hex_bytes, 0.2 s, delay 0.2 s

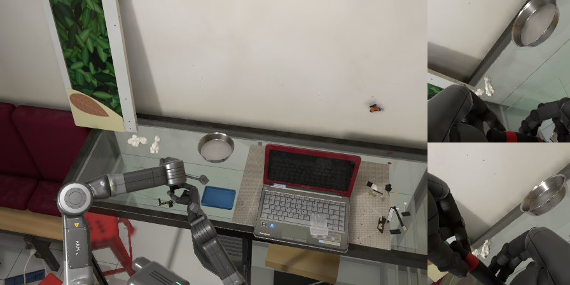R -209 1340 969, -86 14 50, 50 0 86, 13, tips 15 30 124, 24 58 126, 6 58 126, -10 40 66, -21 39 59. L -214 1286 970, -33 94 5, -8 2 -100, 3, tips 15 -34 124, 16 -59 125, 6 -45 65, -10 -43 58, -22 -41 52. Camera 1422, -3 75 66, 100 5 0

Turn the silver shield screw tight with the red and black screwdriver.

800800800800800800FFF8008108087FA7E08008017E98088017FF7EA800800800800800800800800800FFF800800800800800800800800800800800800800800800
